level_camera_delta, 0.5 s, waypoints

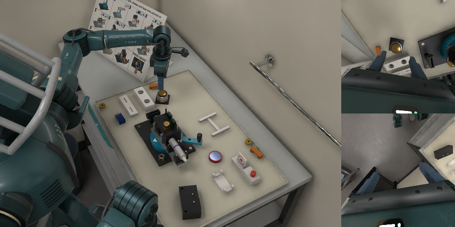R -58 767 325, 0 100 0, 12 0 99, 110. L -32 971 1106, -1 100 0, -14 0 -99, 63. Base. Camera 1935, 0 72 69, 100 0 0

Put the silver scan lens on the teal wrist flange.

R500500500 L499587507500497498500 B500500500
